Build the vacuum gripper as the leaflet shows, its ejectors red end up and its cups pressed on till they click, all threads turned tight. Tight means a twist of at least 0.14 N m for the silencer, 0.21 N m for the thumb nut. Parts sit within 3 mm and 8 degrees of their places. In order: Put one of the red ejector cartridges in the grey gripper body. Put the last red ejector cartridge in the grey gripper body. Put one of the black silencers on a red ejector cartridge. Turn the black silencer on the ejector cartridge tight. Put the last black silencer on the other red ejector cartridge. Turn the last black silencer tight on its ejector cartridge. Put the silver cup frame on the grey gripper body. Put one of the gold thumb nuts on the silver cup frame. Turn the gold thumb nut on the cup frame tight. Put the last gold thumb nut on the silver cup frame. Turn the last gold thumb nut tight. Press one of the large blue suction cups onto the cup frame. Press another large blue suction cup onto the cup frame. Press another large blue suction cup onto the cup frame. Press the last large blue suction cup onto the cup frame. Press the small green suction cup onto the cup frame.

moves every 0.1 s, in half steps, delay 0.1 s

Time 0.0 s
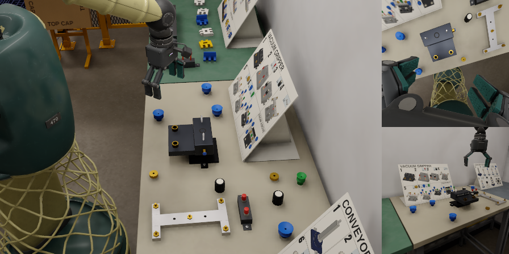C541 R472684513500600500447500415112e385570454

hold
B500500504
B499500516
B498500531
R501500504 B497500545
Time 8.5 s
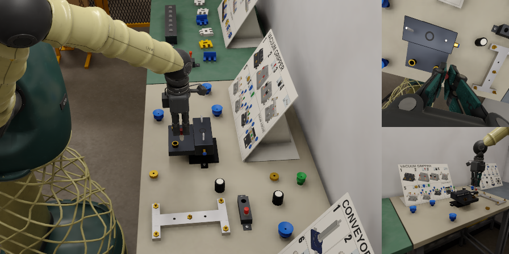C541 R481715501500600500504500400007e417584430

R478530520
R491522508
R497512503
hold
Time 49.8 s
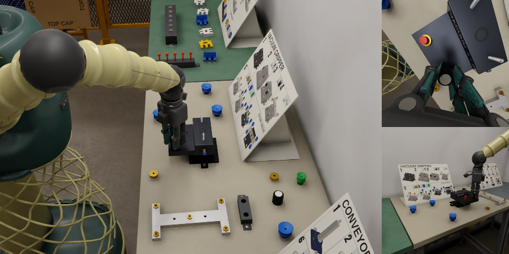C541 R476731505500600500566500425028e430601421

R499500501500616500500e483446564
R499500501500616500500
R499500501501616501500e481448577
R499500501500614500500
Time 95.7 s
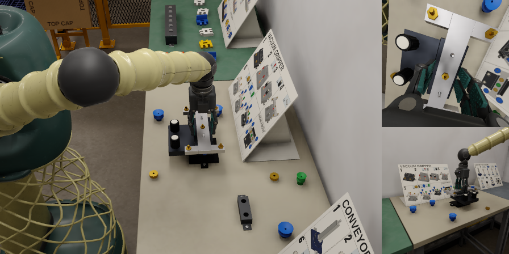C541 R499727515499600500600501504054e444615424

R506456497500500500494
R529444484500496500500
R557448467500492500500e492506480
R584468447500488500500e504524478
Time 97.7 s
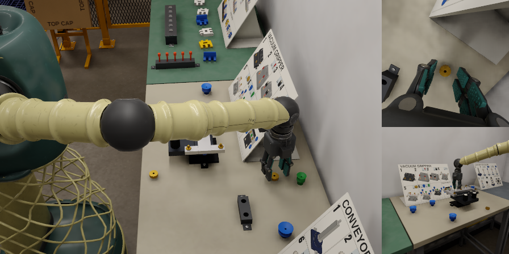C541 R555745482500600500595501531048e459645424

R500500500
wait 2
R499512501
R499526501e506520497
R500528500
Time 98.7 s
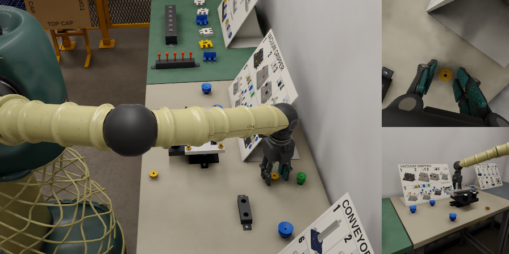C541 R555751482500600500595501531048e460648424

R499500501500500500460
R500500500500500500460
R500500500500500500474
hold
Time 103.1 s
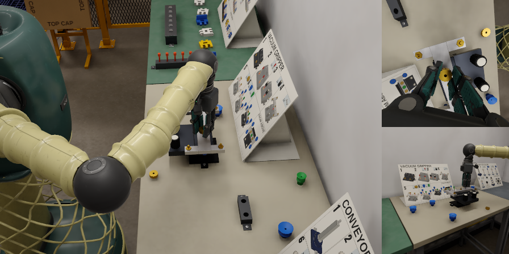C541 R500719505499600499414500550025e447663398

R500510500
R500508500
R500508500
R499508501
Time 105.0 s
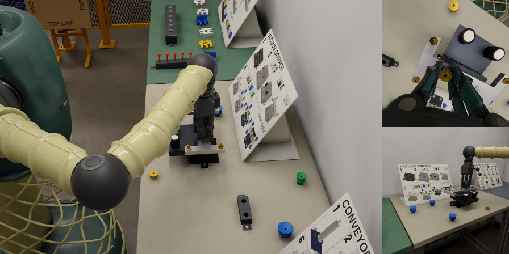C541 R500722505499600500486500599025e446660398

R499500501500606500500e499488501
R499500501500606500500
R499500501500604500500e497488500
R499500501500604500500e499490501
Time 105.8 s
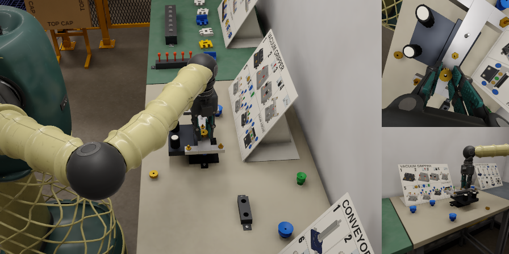C541 R499722505500600499599501514025e445654399

R499500501500606500500e497488500
R499500501500606500500
R499500501500604500500e497482503
R499500501500606500500
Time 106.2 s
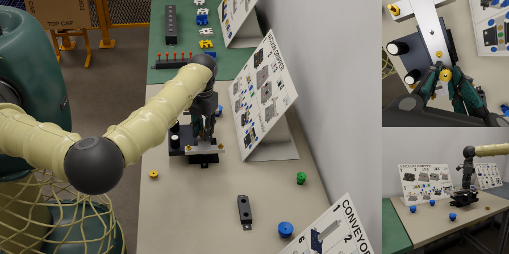C541 R499722505499600499579500439025e445650400

R499500501500606500500e497480506
R499500501500606500500e497482506
R499500501500606500500e497482506
R499500501500606500500e497482506
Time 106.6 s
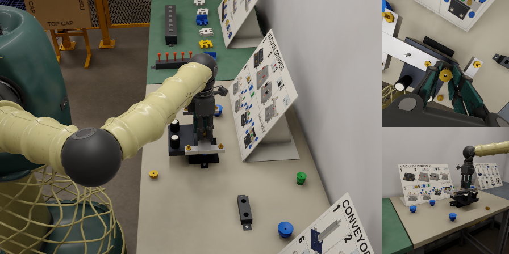C541 R499723505499600499513499401025e444645401

R499500501500606500500
R499500501500604500500e495478507
R499500501500604500500e497482506
R499500501500606500500
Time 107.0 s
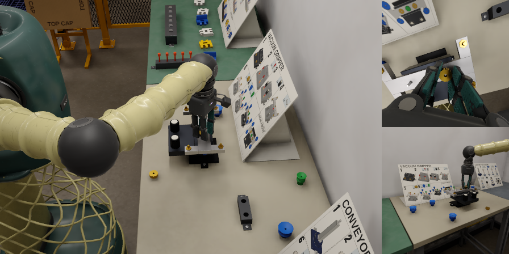C541 R499723505499600499439499421025e443641402

R499500501500606500500e495472510
R499500501500606500500e495480507
R499500501500606500500
R498500504500594500500
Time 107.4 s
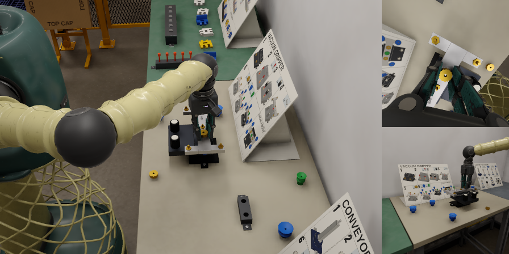C541 R499723505499600500401499488025e442635404

R498500504500562500500e484418542
R497500506500534500500e474378570
R497500503500522500500e468370586
R497500503499518501500e471386589
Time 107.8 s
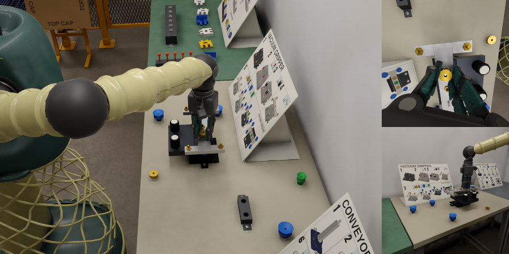C541 R500722505499600500407499537025e439619413

R497500503497518500500e475406585
R497500503499520499500e478422583
R499500501499520501500e478432580
R499500501499518501500e480440578
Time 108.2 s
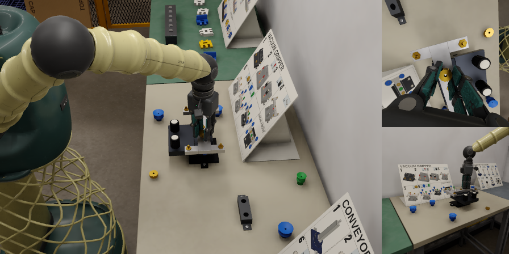C541 R500722505499600501414499550025e433598430

R499500501497518500500e481448574
R499500501499518499500e483456570
R499500501500520500500e484460569
R499498501499516501500e486470559
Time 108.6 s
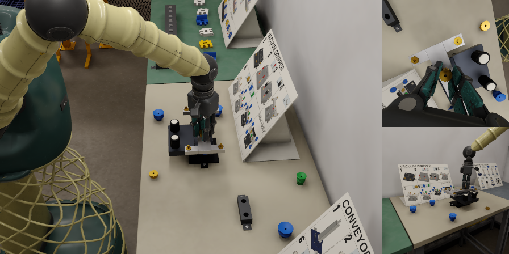C541 R500722505499600501422499562025e429588444

hold
hold
hold
R499498501499500499510
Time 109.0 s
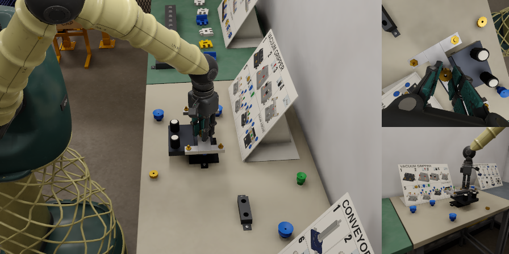C541 R500722505499600500427499568025e428584452

R499498501499500499508
hold
R500500500
R500502500500478500500
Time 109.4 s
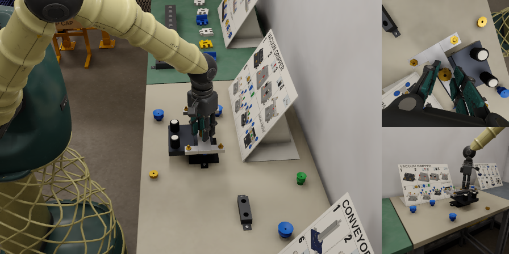C541 R499722505500600500427500568033e427583453

R500502500500432500500e515530445
R500500500500398500500
R501500499500386500500e522552415
R500500500500384500500
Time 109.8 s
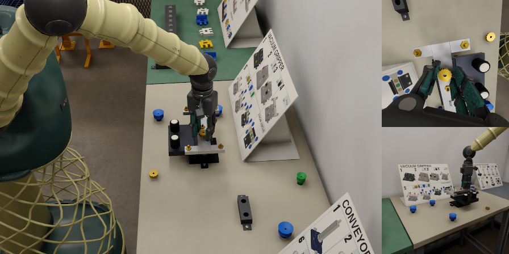C541 R500722505500600500405500531033e430588443

R500500500500384500500e520558427
R499500501500384500500e520558436
R500502500500384500500e518558443
R500502500500386500500e516554450
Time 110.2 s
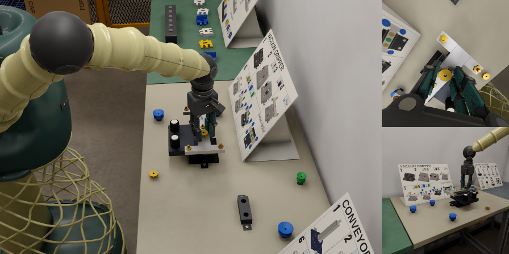C541 R499722505500600500415500447033e434600427

R500500503500388500500e516552455
R500498503500388500500e514550460
R500500500500390500500
R500502500500390500500e513546469
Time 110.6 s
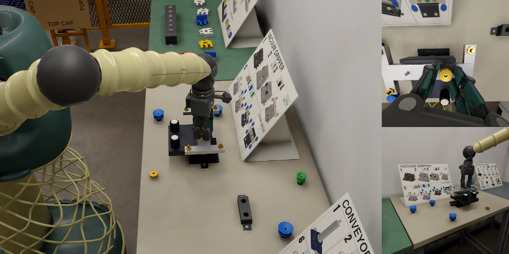C541 R500722505500600500483500401033e437612417

R499500501500392500500
R500500500500394500500e510542475
R500500500500396500500e511544476
R500502500500396500500
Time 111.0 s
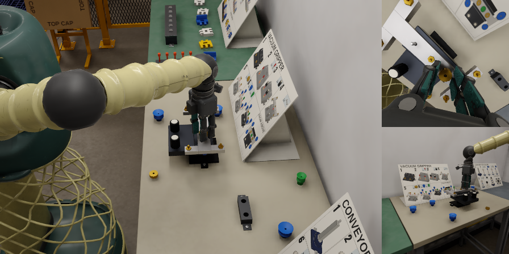C541 R500722505499600500560500420033e439620411

R499500501500394500500e509534483
R500500503499394499500
R500500503500394500500e508534485
R500500500500394500500
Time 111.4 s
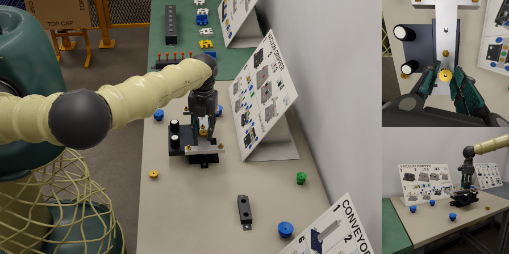C541 R499723505499600500599501486033e441628407

R500500500500396500500e505532485
R499500501500396500500
R499500501500394500500e506530489
R501500501500394500500
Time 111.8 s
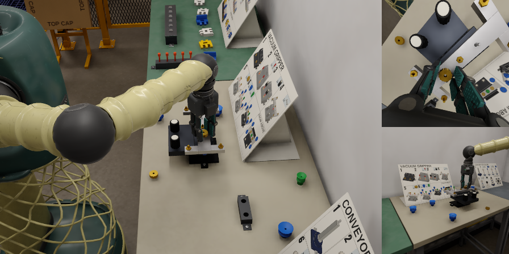C541 R499723505499600500580501560033e442634404

R500500500500394500500e506530489
R500500500500394500500
R500500500500396500500e503528489
R499500501500396500500
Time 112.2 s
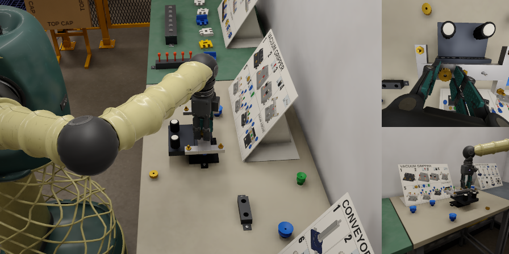C541 R500723505499600500513501599033e443640402

R499500501500394500500e505524493
R500500500500414500500
R501500501500448500500
R499500501500468500500
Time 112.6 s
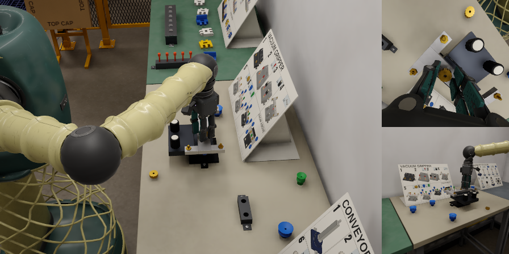C541 R499723505499600500444500583033e444645401

R499500501500474500500e501510499
R500500500500474500500
R500500500500474500500
R500498503500474500500
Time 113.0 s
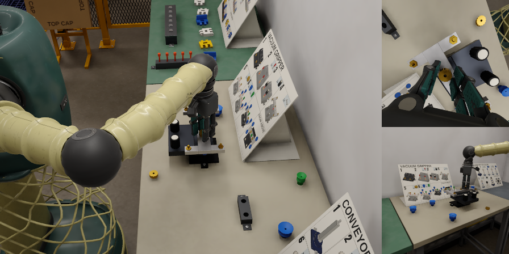C541 R499723505499600500427500568033e444646400

R500500503500474500500e504520496
R499500501500474500467e510560488
R500502497500484500500e508562485
R501502499500494500500
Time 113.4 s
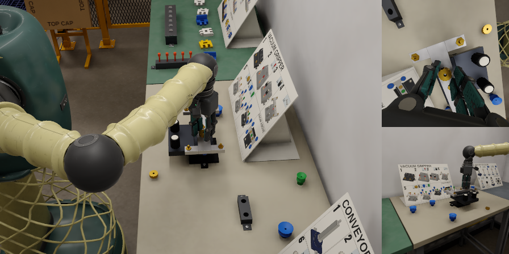C541 R499722505499600500415500552030e445652399

hold
hold
hold
R500502500500544500500e499498499
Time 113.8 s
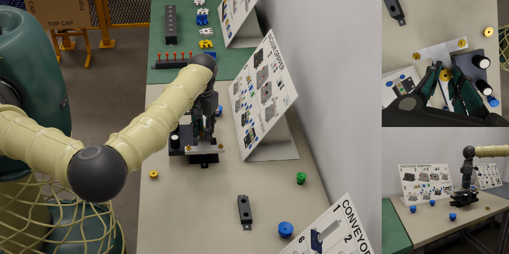C541 R500722505499600500413500550025e446656399

R500502500500588500500
R500502500500606500500e498484504
R499502501500606500500e498486504
R499502501500606500500e498486504
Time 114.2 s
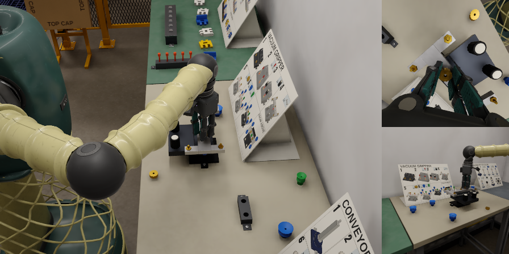C541 R500722505499600500449500586025e445654399

R499502501500608500500
R499502501500606500500e497484503
R499502501500606500500
R499502501500606500500e497480506
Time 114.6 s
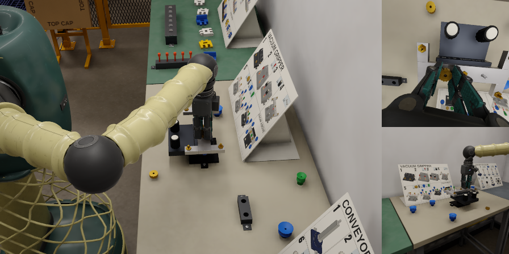C541 R500723505500600499525501597025e445650400

R499502501500606500500e497484503
R500502503500606500500
R500502503500606500500e498478507
R500502503500606500500
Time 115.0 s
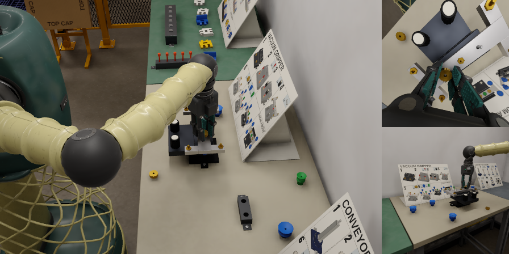C541 R500723505499600500581501558025e444645401

R500502503500604500500e497480506
R500502503500604500500
R500502503500606500500e495480507
R500502503500606500500
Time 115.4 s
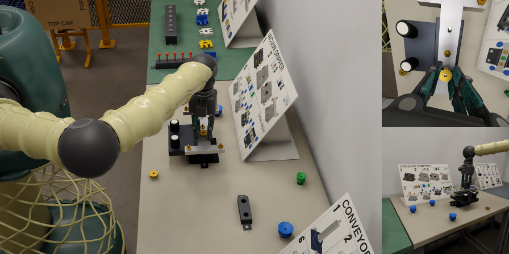C541 R499723505499600499597501474025e443640402

R500502503500606500500e495478507
R500502503500606500500
R500502503500606500500e495474510
R500502503500604500500
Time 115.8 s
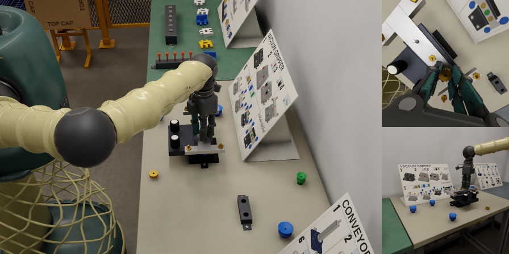C541 R499723505499600499550500413025e442635404

R500502503500604500500e495476510
R500502503500606500500
R500502503500606500500e494468514
R500502503500606500500e494468517
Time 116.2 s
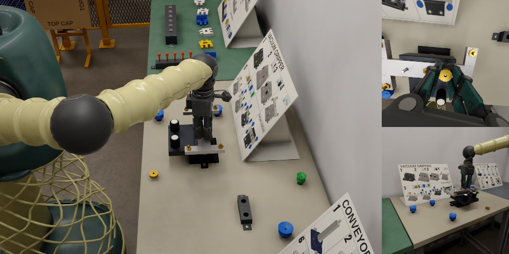C541 R499723505499600500474499404025e441629407

R500502503500606500500e492466518
R500502503500606500500e492464521
R500502503500604500500e492464521
R500502503500606500500e491462522
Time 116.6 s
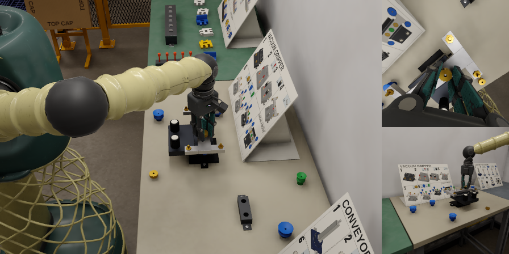C541 R499723505499600500413499451025e439621411

R500502503500608500500e490458528
R500502503500598500500e490460528
R500500503500570500500
R498502504500546500500e484438553
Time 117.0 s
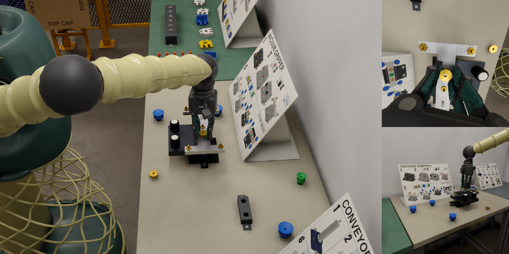C541 R500723505499600500403499525025e437613417

R498502504500536500500e472394602
R498502504499534501500e465384630
R498500504497534500500e465400633
R499500501497534500500e469422626
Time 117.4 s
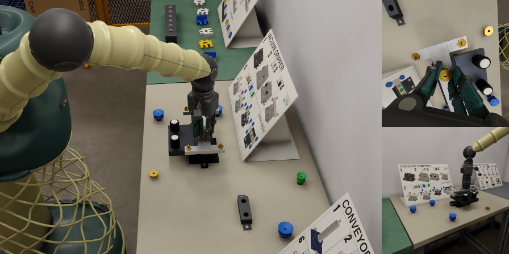C541 R500722505499600501416499554025e432595434

R499500501497526500500e479448593
hold
hold
R499500501500498500510
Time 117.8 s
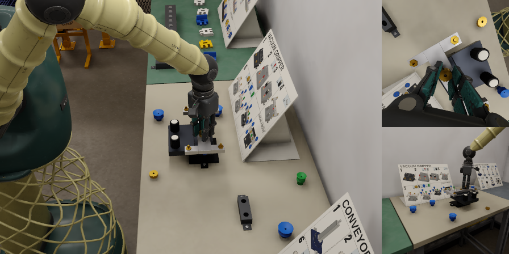C541 R500722505499600500427499568025e428584452

R499500501500500500508
hold
hold
R500500500499498499500
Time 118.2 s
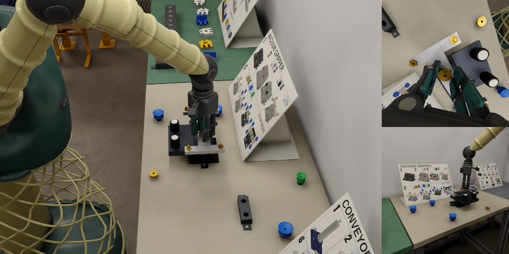C541 R500722505499600500427499568033e428584452

R500500500500468500500
R500500500500424500500e514530444
R501500499500394500500
R500500497500386500500e519550420
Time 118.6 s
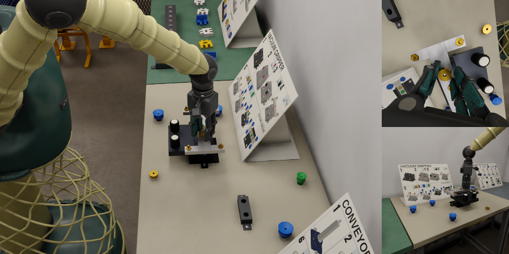C541 R499722505499600500412500547033e429587447

R499500501500384500500e521556419
R500500503500384500500
R501500501500384500500e518556437
R500500500500384500500
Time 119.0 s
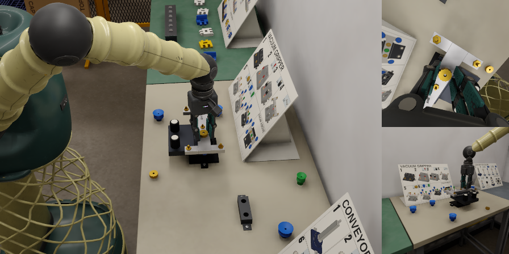C541 R499723505500600500407499463033e433597431

R499502499500386500500e515556445
R500500500500388500500
R501500501500390500500e514552460
R500500503500390500500
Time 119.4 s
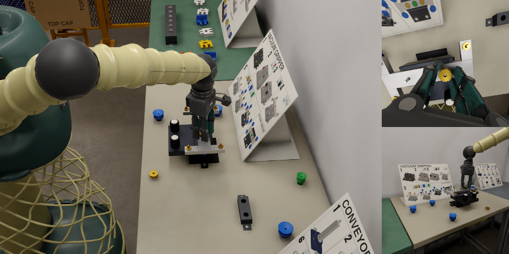C541 R499723504500600500467500406033e436609420

R499502501500390500500e513546469
R499500501500392500500e511546471
R500500500500394500500
R500500500500396500500e509538478
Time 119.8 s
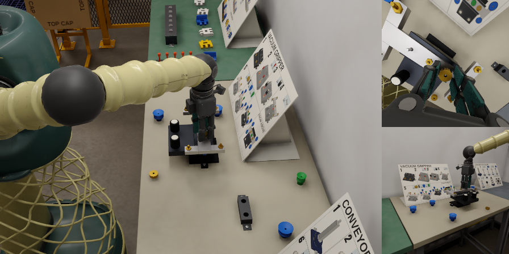C541 R499723505500600500546500411033e439619412

R499500501500394500500
R499502501500394500500e508534482
R501500501500394500500e509538483
R500500500500396500500
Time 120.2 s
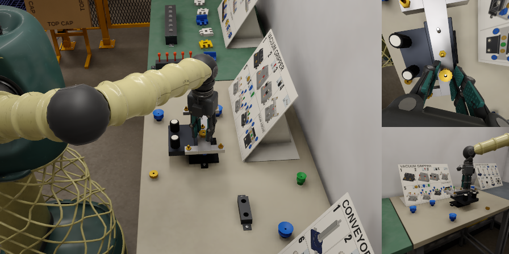C541 R499723505499600500596501470033e440626408

R500500500500396500500e506532486
R499500501499394499500
R500500503500394500500e508532488
R499500501500394500500
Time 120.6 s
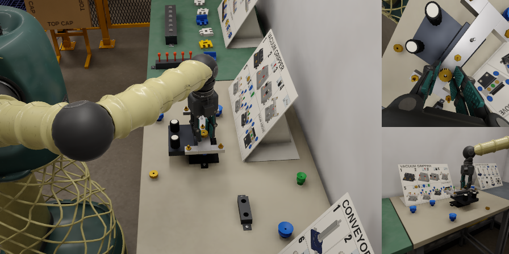C541 R499723505499600500588501547033e442633405

R500502500500396500500e506530489
R500500500500396500500
R500500500500394500500e505528490
R499500501500394500500
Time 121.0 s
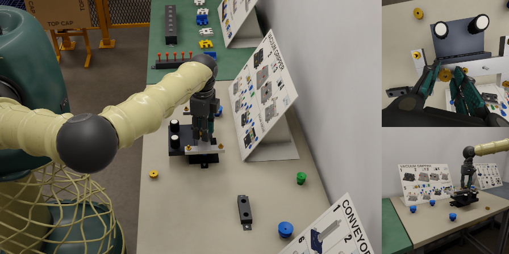C541 R499723505499600500530501595033e443639403

R499500501500394500500e505526493
R501498501500396500500
R500502500500420500500e503518494
R501500501500452500500
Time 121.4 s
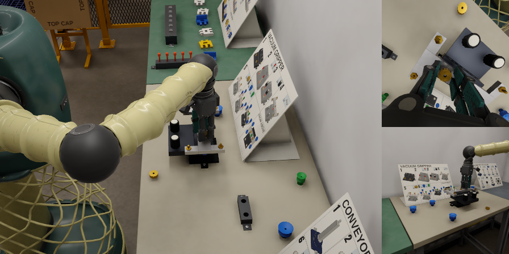C541 R499723505499600500453500588033e444644401

R499500501500468500500
R499500501500472500500
R499500501500472500500e501508499
R500500500500472500500
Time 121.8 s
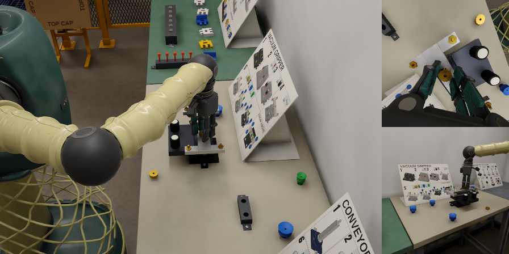C541 R499723505499600500429500570033e444646401

R500500500500472500500e502514496
R500498503500472500467e509546492
R500500500500480500500e509562486
R501502499
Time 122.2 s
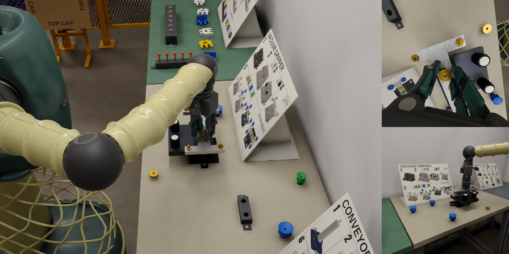C541 R499723505499600500415500553032e445651400

hold
hold
hold
R499502501500544500500e499498499
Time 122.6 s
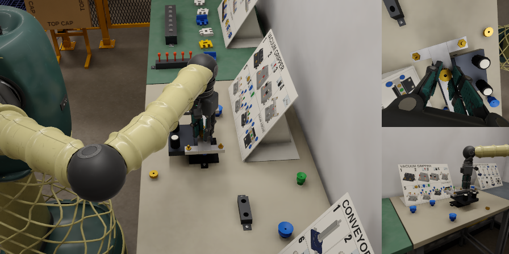C541 R499723505499600500414500550025e445655399

R499502501500588500500
R500502503500604500500e500486506
R500502503500606500500
R500502503500606500500e497484503
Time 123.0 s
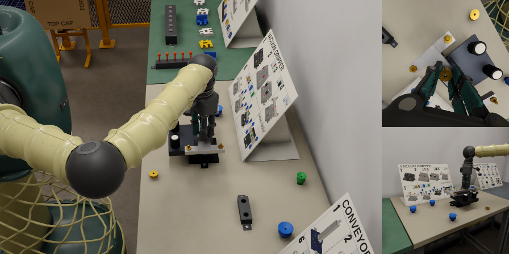C541 R499723505499600500449500586025e445653399

R499502501500606500500e497486503
R499502501500606500500
R500502503500606500500e498482504
R500502503500606500500
